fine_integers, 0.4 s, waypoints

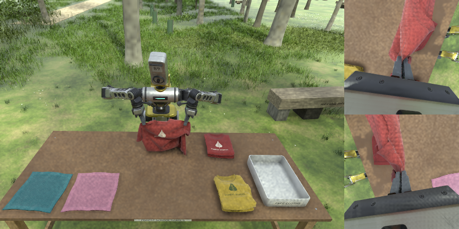R 480 -96 999, 10 26 -96, 99 -2 10, 3. L 481 173 998, 10 -25 -96, -100 -1 -10, 4. Base. Camera 1615 49 1803, -84 3 -54, 2 100 2
48004,-9629,99937,-21358,-21147,-3871,338,48062,17335,99830,21205,-21359,3757,382,0,0,0

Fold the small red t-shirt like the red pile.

51638,-9626,93983,-21648,-21099,-3817,0,51462,17232,94280,21475,-21485,3545,585,-15,-2,0
